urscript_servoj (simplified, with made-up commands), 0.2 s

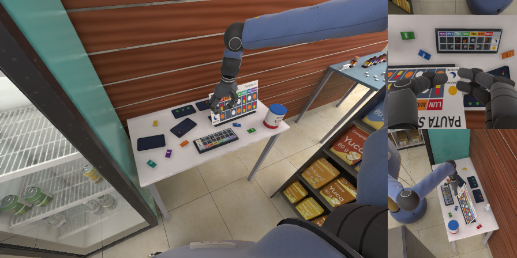R joints 114 47 -120 113 -71 7 55, 717 -297 143, 5 1 -100, -14 99 0, 17, tips 0 -21 159, 15 19 160, -15 19 160. Torso joints 645. Base. Camera 133 -23 686, 66 -14 -74, -21 -98 0
servoj([1.9824, 0.8252, -2.0945, 1.9716, -1.2409, 0.1288, 0.9659])
rq_move(226)
set_thumb([0.000, -0.021, 0.159])
set_index([0.015, 0.019, 0.160])
set_middle([-0.015, 0.019, 0.160])
set_torso([0.645])
set_base([0.000, 0.000, 0.0000])

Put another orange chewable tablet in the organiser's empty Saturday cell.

servoj([2.0140, 0.7952, -2.0590, 1.9110, -1.2702, 0.1513, 1.0107])
rq_move(229)
set_thumb([0.000, -0.020, 0.159])
set_index([0.015, 0.018, 0.160])
set_middle([-0.015, 0.018, 0.160])
set_base([0.000, 0.000, -0.0004])
